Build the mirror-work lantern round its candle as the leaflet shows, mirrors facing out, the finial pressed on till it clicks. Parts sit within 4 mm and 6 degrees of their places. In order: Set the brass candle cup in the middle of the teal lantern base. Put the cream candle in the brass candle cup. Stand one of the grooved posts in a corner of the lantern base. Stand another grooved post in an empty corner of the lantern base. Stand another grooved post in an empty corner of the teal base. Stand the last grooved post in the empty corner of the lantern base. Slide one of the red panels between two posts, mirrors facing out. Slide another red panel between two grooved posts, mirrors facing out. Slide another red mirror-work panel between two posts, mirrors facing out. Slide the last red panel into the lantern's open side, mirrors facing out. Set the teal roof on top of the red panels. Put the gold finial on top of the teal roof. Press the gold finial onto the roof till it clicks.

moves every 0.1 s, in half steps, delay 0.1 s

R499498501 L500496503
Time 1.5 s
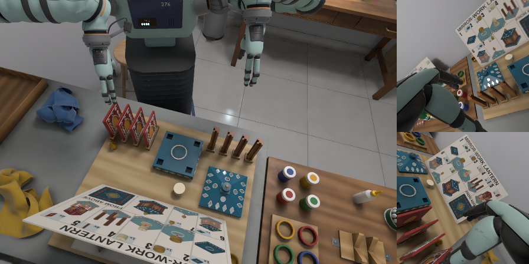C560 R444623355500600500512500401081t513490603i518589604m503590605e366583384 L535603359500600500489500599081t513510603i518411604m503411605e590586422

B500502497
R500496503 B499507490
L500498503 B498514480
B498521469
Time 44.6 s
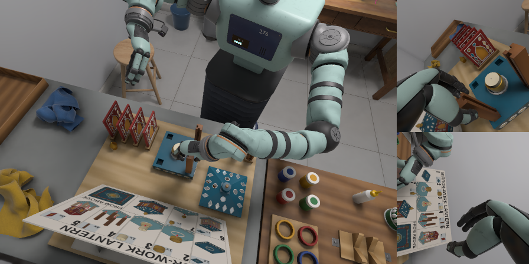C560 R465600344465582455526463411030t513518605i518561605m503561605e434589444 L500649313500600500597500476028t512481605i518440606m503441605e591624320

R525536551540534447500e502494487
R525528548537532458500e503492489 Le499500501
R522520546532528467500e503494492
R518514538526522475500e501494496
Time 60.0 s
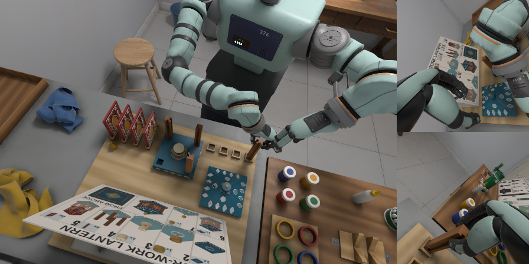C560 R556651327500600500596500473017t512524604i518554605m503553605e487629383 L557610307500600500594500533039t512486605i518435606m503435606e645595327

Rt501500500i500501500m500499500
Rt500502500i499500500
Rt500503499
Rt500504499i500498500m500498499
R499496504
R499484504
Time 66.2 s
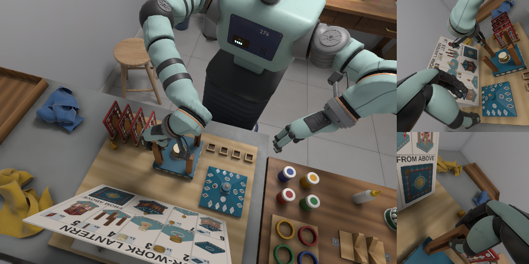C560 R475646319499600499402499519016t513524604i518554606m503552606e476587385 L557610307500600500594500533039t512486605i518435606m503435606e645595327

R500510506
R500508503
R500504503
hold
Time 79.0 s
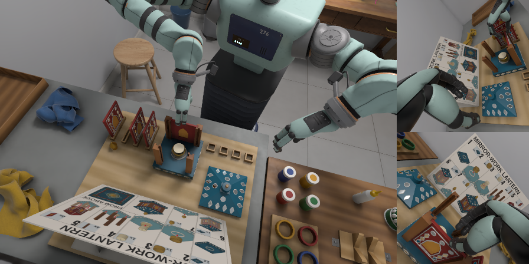C560 R494636341500600497474497404016t512525605i517553605m503554606e445582415 L557610307500600500594500533039t512486605i518435606m503435606e645595327

R430492517500554500500
R412502524500562500500
R402508525501566501500
R399510525501568501500
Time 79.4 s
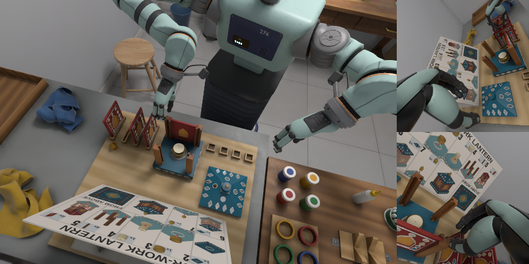C560 R476637345499600497434498425019t512523605i517555605m504556606e444578420 L557610307500600500594500533039t512486605i518435606m503435606e645595327

R402510525501568501500
R401510527501568501500
R401510527500566503500
R401510527501568504500
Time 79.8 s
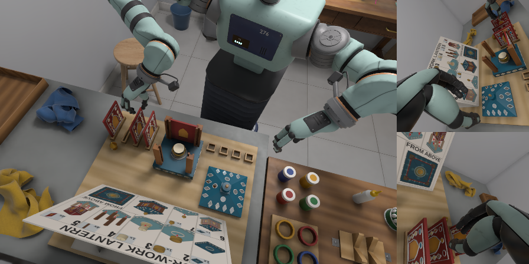C560 R454640350498600498406498467019t512523605i517555605m504556606e443577423 L557610307500600500594500533039t512486605i518435606m503435606e645595327

R403514524501570501500
R415520521501564501500
R432526519501556501500
R459524512501542501500
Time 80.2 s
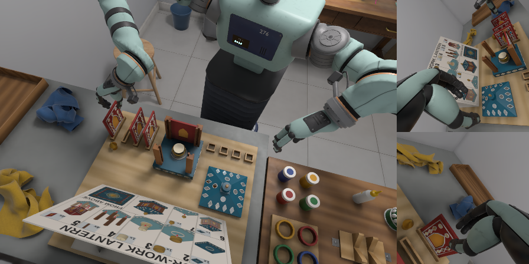C560 R435644354498600500401498515019t512523605i517555605m504556606e444578420 L557610307500600500594500533039t512486605i518435606m503435606e645595327

R482518507500526503500
R496510504500512503500
hold
hold
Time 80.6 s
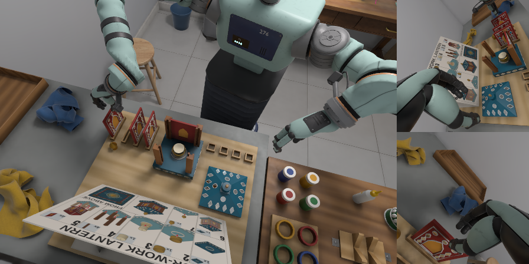C560 R433647355497600501404497527019t512523605i517555605m504556606e445579418 L557610307500600500594500533039t512486605i518435606m503435606e645595327

hold
R500506503
R500516503t500504500i500497500m500496500
R500526500t500506500i500495500m500494500
R500532500t500506500m500494500
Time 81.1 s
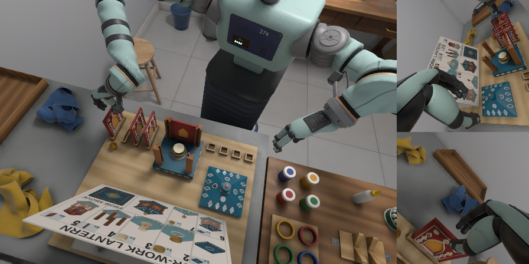C560 R433650355497600501404497527016t512525605i517554605m504554606e444581417 L557610307500600500594500533039t512486605i518435606m503435606e645595327

R500526503t500506500i500495500m500494499
R500518503t500505500i500495500m500494499
Rt500505500i500495500m500494500
R500500503t500501500i500494500m499500500
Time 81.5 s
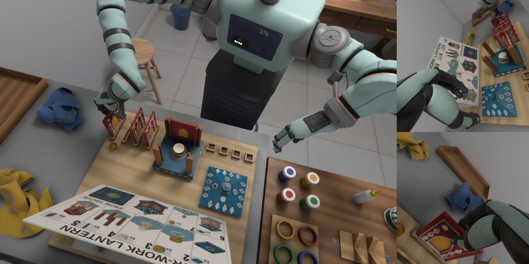C560 R433656355497600501404497527004t512531605i517548606m504547605e444583416 L557610307500600500594500533039t512486605i518435606m503435606e645595327

Rt500503499i500497500m500499499
Rt501505498i500498499
Rm500498499
hold
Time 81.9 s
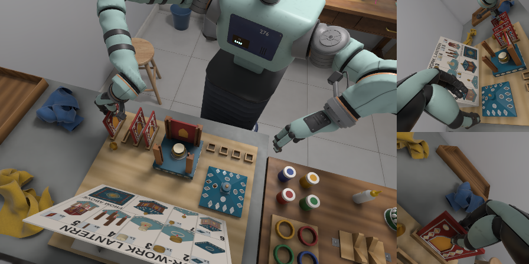C560 R433656355497600501404497527003t513531605i517546606m504547605e444583416 L557610307500600500594500533039t512486605i518435606m503435606e645595327

R501494501
R501484501
R500470503
R500458503500498500500
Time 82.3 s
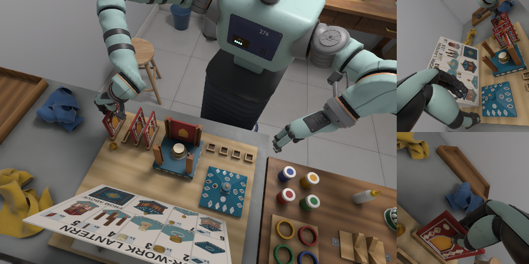C560 R433654354497600501404497527003t513531605i518547606m503547605e444582416 L557610307500600500594500533039t512486605i518435606m503435606e645595327

R501452504500492500500
R501450501500478500500
R501452501500464500500
R500448503500450500500
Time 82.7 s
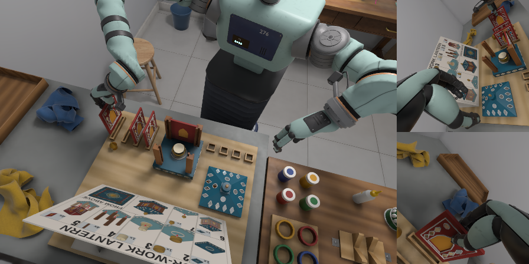C560 R433644354497600501401497515003t513531605i518547606m503547605e443577422 L557610307500600500594500533039t512486605i518435606m503435606e645595327

R499442504500440500500
R501440504500438500500
R503440503499438499500
R506442500499438499500t499504499i500497499
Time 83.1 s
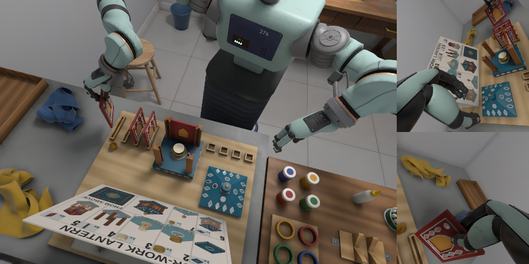C560 R433632355497600499405497470003t513531605i518547606m503547605e438577436 L557610307500600500594500533039t512486605i518435606m503435606e645595327

R510448496500438500500
R516454493500438500500
R520458492500436500500
R526466492500436500500
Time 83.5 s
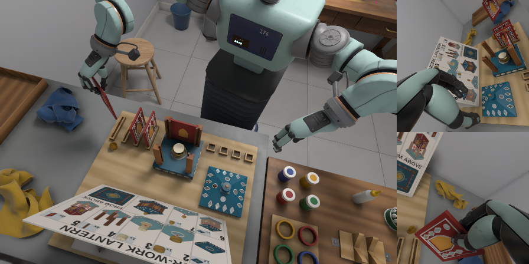C560 R435621353497600498429497429003t512531605i518547606m503547605e437578445 L557610307500600500594500533039t512486605i518435606m503435606e645595327

R530470488500438497500
R536476485500438497500
R541480482499438499500
R547486479499438499500
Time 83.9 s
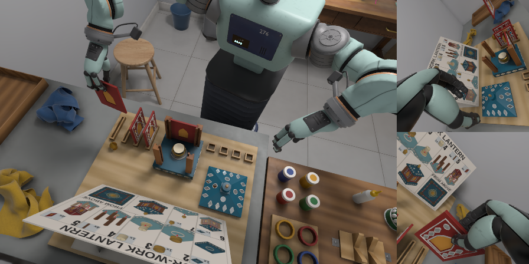C560 R442615350499600497471497404003t512531605i518547606m503547605e436580446 L557610307500600500594500533039t512486605i518435606m503435606e645595327

R550490477500436497500
R553494477501436499500
R554496475500438500500
R556496474499438499500e506514446
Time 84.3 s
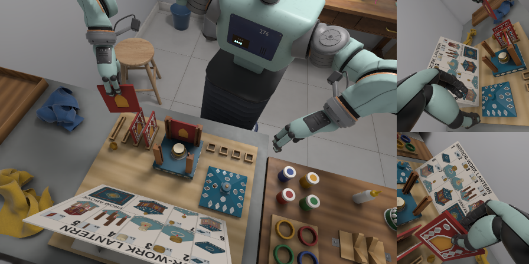C560 R453614345500600497519497402003t512531605i518547606m503547605e436583438 L557610307500600500594500533039t512486605i518435606m503435606e645595327

R557498475499436499500
R555496477500436500500
R554496475500438500500
R553498477500438500500
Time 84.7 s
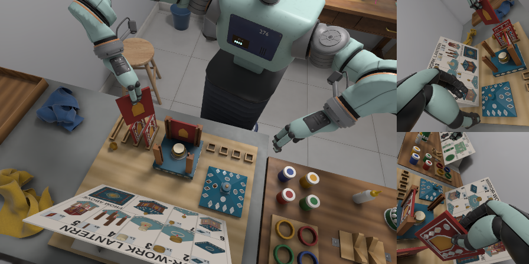C560 R466614339502600498563497422003t512531605i518547606m503547605e439587425 L557610307500600500594500533039t512486605i518435606m503435606e645595327

R551500478500438500500
R547500479500442500500
R540502484500450500500e538524430
R527504490500464500500e530526448
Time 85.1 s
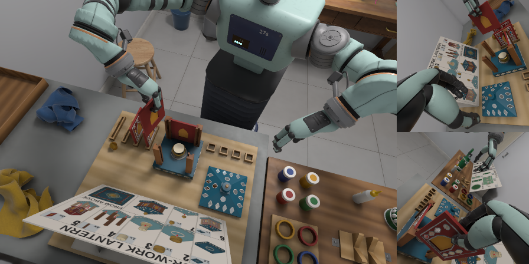C560 R476614333503600499591497459003t512531605i518547606m503547605e446591409 L557610307500600500594500533039t512486605i518435606m503435606e645595327

R514506497500478500500e520518466
R504502501500490500500
R501498504
hold
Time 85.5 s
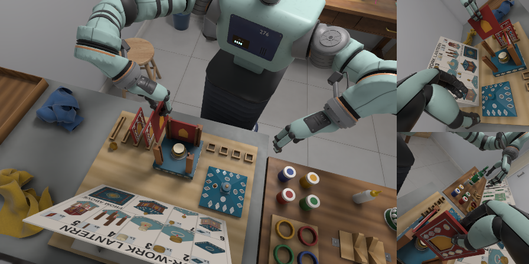C560 R479616332503600500596497473003t512531605i518547606m503547605e448593405 L557610307500600500594500533039t512486605i518435606m503435606e645595327

R500496503499500501500
hold
hold
R500500503
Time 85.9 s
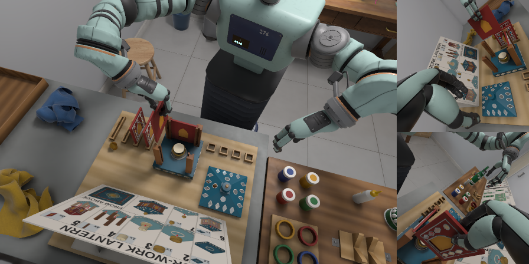C560 R479615332503600499596497473003t512531605i518547606m503547605e448593405 L557610307500600500594500533039t512486605i518435606m503435606e645595327

R501502504497498500500
R501504504496496501500e502518493
R500504503497498503500e503520492
hold
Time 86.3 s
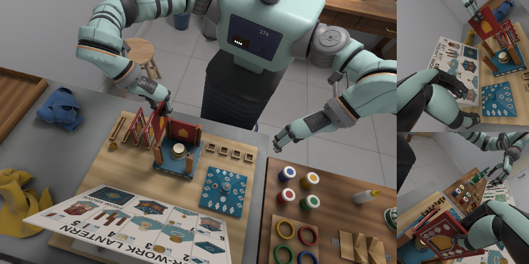C560 R479617332502600497597497475003t512531605i518547606m503547605e448596405 L557610307500600500594500533039t512486605i518435606m503435606e645595327

hold
hold
hold
R501500504
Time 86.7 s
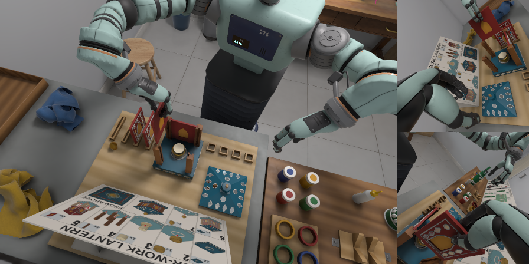C560 R479617332502600497597498474003t512531605i518547606m503547605e448596405 L557610307500600500594500533039t512486605i518435606m503435606e645595327

R503504506
R501508504
R500510503
R500510503
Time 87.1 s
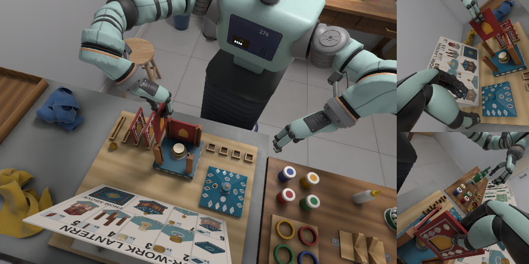C560 R480619332502600497597498474003t512531605i518547606m503547605e448598405 L557610307500600500594500533039t512486605i518435606m503435606e645595327

R501508504
R501504504
hold
hold
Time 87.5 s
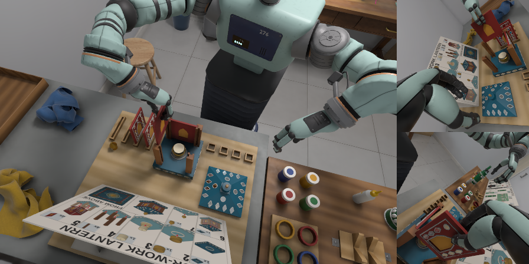C560 R480621332502600497597498474003t512531605i518547606m503547605e447599406 L557610307500600500594500533039t512486605i518435606m503435606e645595327

R500508503
R500522503t501504499
R500536503
R499550501
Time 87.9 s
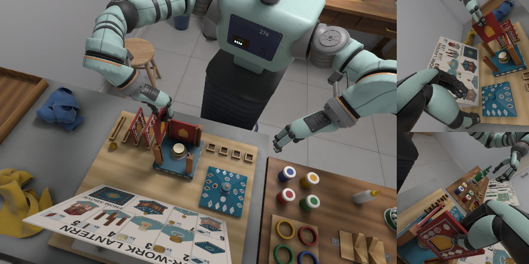C560 R480625332502600497597498475003t512531605i518547606m503547605e447602406 L557610307500600500594500533039t512486605i518435606m503435606e645595327

R500554503
R500556503
R500556503
R500554503
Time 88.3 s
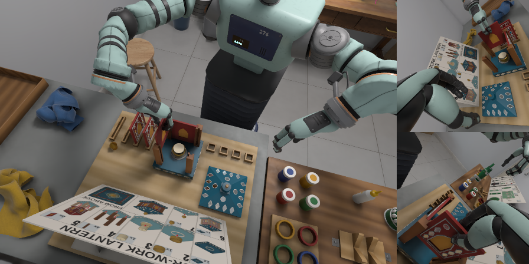C560 R480638332502600497597498475003t513531605i518547606m503547605e446610407 L557610307500600500594500533039t512486605i518435606m503435606e645595327

R500546503
R500534503
R500522503
R500512503
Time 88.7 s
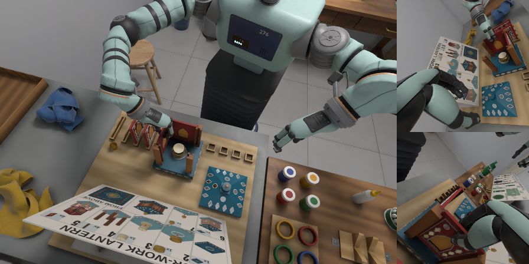C560 R480648332502600497597497475003t513531605i518547606m503547605e446615408 L557610307500600500594500533039t512486605i518435606m503435606e645595327

R500504503
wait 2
Rt500502500i500499500m500499500
Rt501500500i500501500m500499500
Rt500499500m500501500
Rt500498500i500502500m500502500
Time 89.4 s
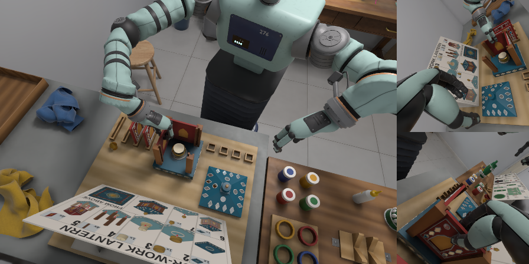C560 R480649332502600497597498475005t513530605i518547606m503547606e446616408 L557610307500600500594500533039t512486605i518435606m503435606e645595327

Rt500498500i500503500m500503500
Rt500497500i500503500m500504500
Rt500495500i500506500m500505500
Ri500504500
Rt500498500
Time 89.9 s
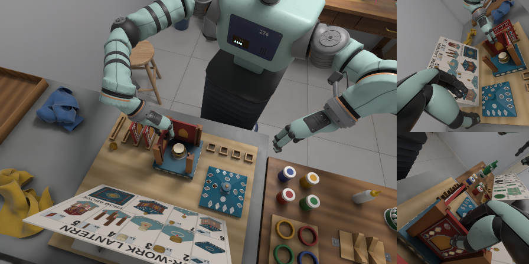C560 R480649332502600497597498474013t513526605i518552606m503552605e446616408 L557610307500600500594500533039t512486605i518435606m503435606e645595327

hold
hold
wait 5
R500486503
R500472503
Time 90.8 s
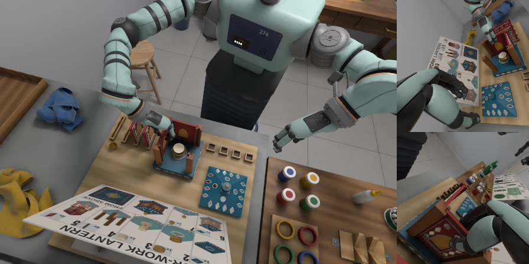C560 R479648332502600497597498475016t513525605i518554606m503553606e446615408 L557610307500600500594500533039t512486605i518435606m503435606e645595327

R500452506
R497436508497500500500
R486444520489500503500
R471464536480500505500i500501500m500501500
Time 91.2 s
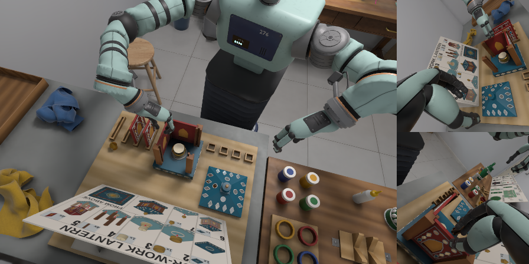C560 R478637334501600493597498474016t513525605i518554606m503553606e444610410 L557610307500600500594500533039t512486605i518435606m503435606e645595327

R457490556470502507500t500498500i500502500m500502500
R448516564465502507500
R457540553470500507500e470538590
R473552535482500504500
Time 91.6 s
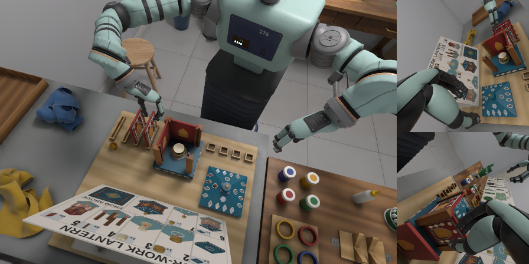C560 R468640344495595470597497474019t512523605i518555606m503555606e435616430 L557609307500600500594500533039t512486605i518435606m503435606e645595327

R487544518491500503500
R497530506
hold
R501500501
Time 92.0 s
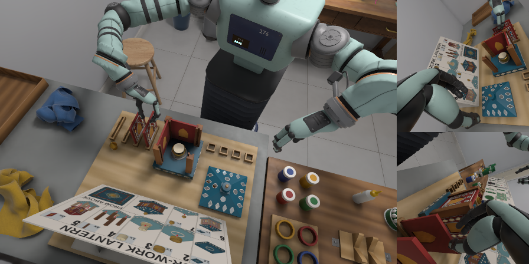C560 R466647346494594466597497474020t512523605i518556606m503555606e434620435 L557610307500600500594500533039t512486605i518435606m503435606e645595327

hold
hold
R500506503
R500516503t500506500i500496500m500496500
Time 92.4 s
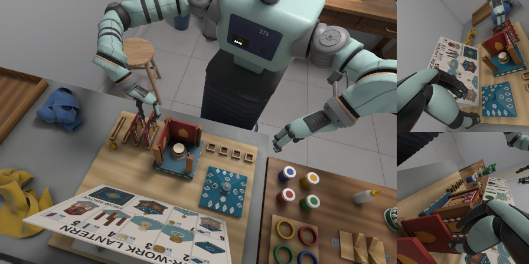C560 R466649346494594466597497474020t512523605i518555606m503555606e434620435 L557610307500600500594500533039t512486605i518435606m503435606e645595327

R500526503t500508500i500493500m500494500
R501532501t500508499
R501528501t500508499i500493499m500494499
R503520503t500506499i500493499m500494499
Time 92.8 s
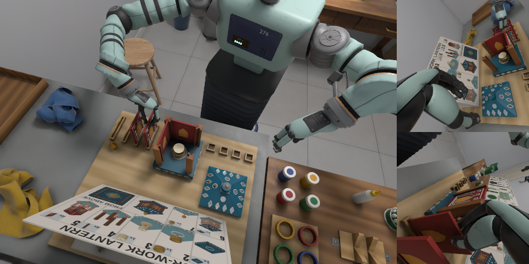C560 R466655346494594466597497474005t512531605i518549606m503549605e435624436 L557610307500600500594500533039t512486605i518435606m503435606e645595327

R500508503t500503500i500494500m500495500
R500502503t501503499i500498499m501500500
Rm500501499
R501498501
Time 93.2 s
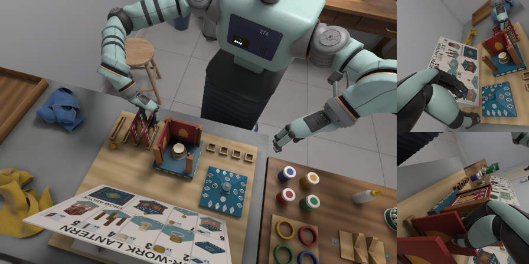C560 R466656347494594466597497474003t512531605i518547606m504547605e435625436 L557610307500600500594500533039t512486605i518435606m503435606e645595327

hold
Rm500499500
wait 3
R501496501
hold
hold
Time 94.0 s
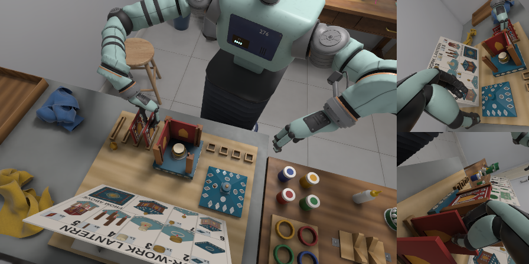C560 R466656346494594466597497474003t513532605i518548605m503548605e435625436 L557610307500600500594500533039t512486605i518435606m503435606e645595327

R500484503
R500468503
R501446501
R501424501
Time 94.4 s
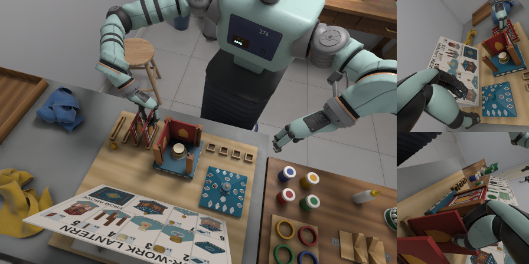C560 R466650346494594466597497474003t513532605i518547605m503548605e435622435 L557610307500600500594500533039t512486605i518435606m503435606e645595327

R501406501
R503396503
R507396499
R514398495
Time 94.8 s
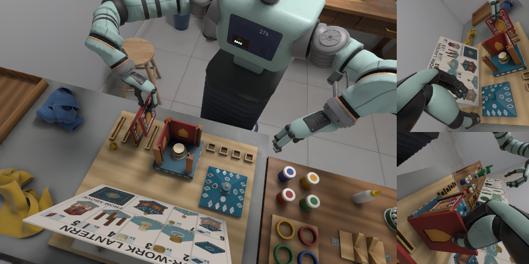C560 R467628346494594466597497474003t513532605i518547605m503548605e434610432 L557610307500600500594500533039t512486605i518435606m503435606e645595327

R536410482
R557426470
R576450460
R587474455
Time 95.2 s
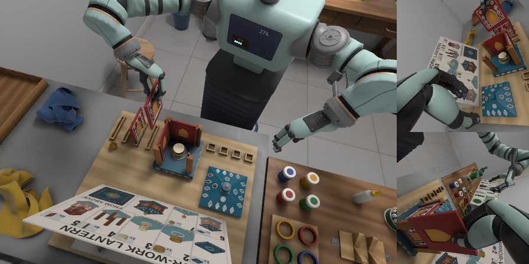C560 R478613340494594467597497474003t513532605i518547605m503548605e438601421 L557610307500600500594500533039t512486605i518435606m503435606e645595327

R588490453
R588498453
R583506459
R571510464
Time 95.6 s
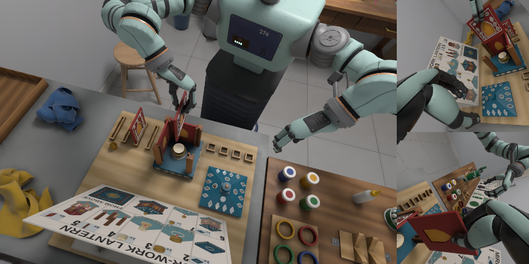C560 R498612329494594467597498474003t513532605i518547605m503548605e447599407 L557610307500600500594500533039t512486605i518435606m503435606e645595327

R547514477
R524514490
R507508499
hold
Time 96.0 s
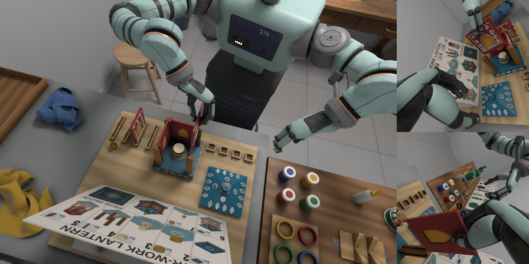C560 R505615325494594467597497474003t513532605i518547605m503548605e450600402 L557610307500600500594500533039t512486605i518435606m503435606e645595327

hold
hold
hold
hold
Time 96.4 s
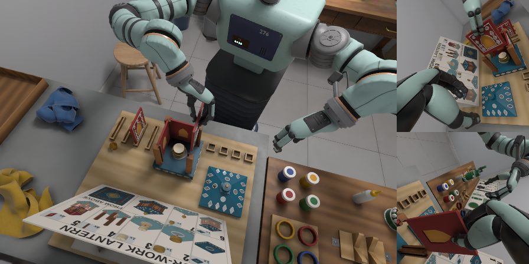C560 R505615325494594466597497474003t513532605i518547605m503548605e450601402 L557610307500600500594500533039t512486605i518435606m503435606e645595327

hold
R499498504
hold
hold
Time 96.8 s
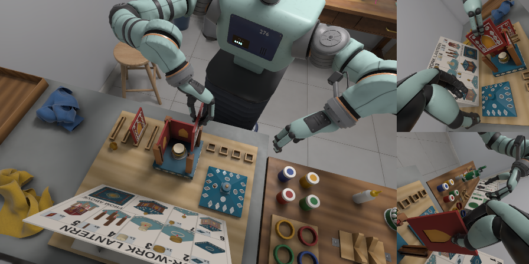C560 R504616325494594466597497474003t513532605i518547605m503548605e450601402 L557610307500600500594500533039t512486605i518435606m503435606e645595327

R500500503497500500500
R500502503496498501500
R500504506496498501500
R500504506
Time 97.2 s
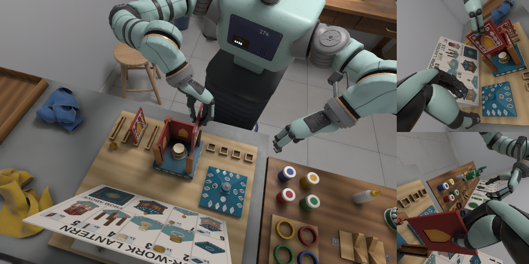C560 R505617325494593464597497475003t513532605i518547605m503548605e449602403 L557610307500600500594500533039t512486605i518435606m503435606e645595327

R500500503497500500500
hold
hold
R499500504
